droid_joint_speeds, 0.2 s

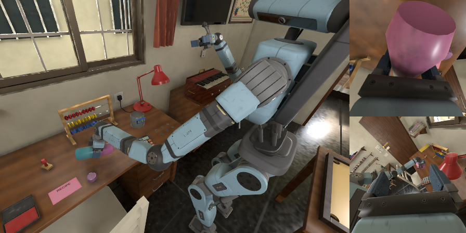R joints 38 23 -17 116 -88 63 -1, 553 -114 623, 20 98 -7, 87 -21 -44, 94. L joints 27 31 -16 57 19 -72 60, 644 595 78, 14 27 -95, -88 48 1, 65. Torso joints 480. Camera -44 781 813, 50 -63 -59, -73 -67 10

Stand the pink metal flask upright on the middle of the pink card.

[0.00, 0.00, 0.00, 0.00, 0.00, 0.00, 0.00, 0.00, 0.14, 0.16, -0.19, 0.14, 0.10, -0.50, -0.58, 0.45, 0.000]
